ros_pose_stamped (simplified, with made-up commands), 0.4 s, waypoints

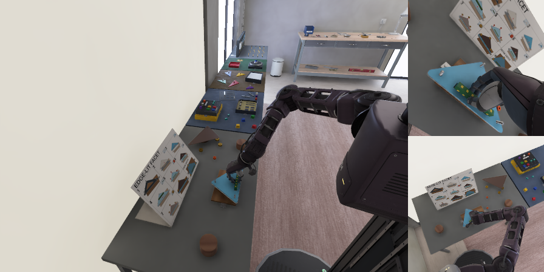R 429 -103 817, -19 -10 -98, 97 17 -20, 6, tips 14 28 104, 21 46 105, 6 46 105, -8 36 47, -18 36 43. Base. Camera 276 492 1501, 37 -72 -59, -90 -43 -3
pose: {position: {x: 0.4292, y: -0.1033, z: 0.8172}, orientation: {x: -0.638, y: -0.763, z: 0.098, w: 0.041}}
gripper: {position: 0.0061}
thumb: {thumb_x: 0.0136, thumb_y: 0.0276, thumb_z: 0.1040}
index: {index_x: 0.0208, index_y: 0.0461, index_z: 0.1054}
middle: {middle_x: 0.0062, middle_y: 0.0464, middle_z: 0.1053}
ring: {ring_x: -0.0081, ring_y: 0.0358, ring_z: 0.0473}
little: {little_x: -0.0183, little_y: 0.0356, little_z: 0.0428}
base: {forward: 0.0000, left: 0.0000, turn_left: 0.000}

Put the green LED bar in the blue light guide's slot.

pose: {position: {x: 0.4296, y: -0.1010, z: 0.8151}, orientation: {x: -0.637, y: -0.765, z: 0.079, w: 0.051}}
gripper: {position: 0.0000}
thumb: {thumb_x: 0.0161, thumb_y: 0.0489, thumb_z: 0.0954}
index: {index_x: 0.0176, index_y: 0.0348, index_z: 0.1005}
middle: {middle_x: 0.0043, middle_y: 0.0358, middle_z: 0.1001}
ring: {ring_x: -0.0082, ring_y: 0.0360, ring_z: 0.0472}
little: {little_x: -0.0181, little_y: 0.0356, little_z: 0.0427}
